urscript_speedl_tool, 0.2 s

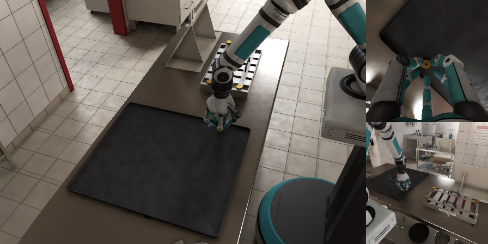R 109 888 913, 0 100 0, -93 0 35, 34, tips 0 -25 147, 24 -8 147, 15 20 146, -15 20 146, -24 -8 147. Base. Camera 933, -3 69 72, 100 4 0

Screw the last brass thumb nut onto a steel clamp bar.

speedl(in_tool([-0.003, -0.007, 0.046, 0.00, 0.00, -0.04]), a=5)
rq_move(199)
set_thumb([0.000, 0.000, 0.000])
set_index([0.000, 0.000, 0.000])
set_middle([0.000, 0.000, 0.000])
set_ring([0.000, 0.000, 0.000])
set_little([0.000, 0.000, 0.000])
set_base([0.000, 0.000, 0.00])
